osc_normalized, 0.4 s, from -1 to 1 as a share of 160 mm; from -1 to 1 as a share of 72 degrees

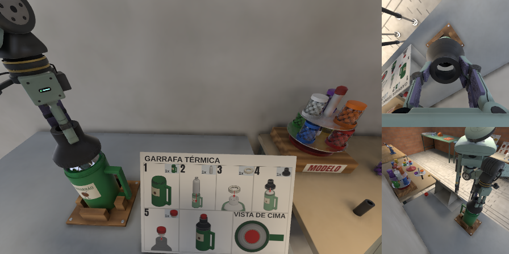R 659 84 333, 0 0 -100, 94 34 0, 58. Base. Camera 233 -41 574, 71 -38 -59, -47 -88 0

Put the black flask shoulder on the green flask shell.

[0.002, 0.000, -0.155, 0.000, 0.000, 0.000, 0.18, 0.000, 0.000, 0.000]
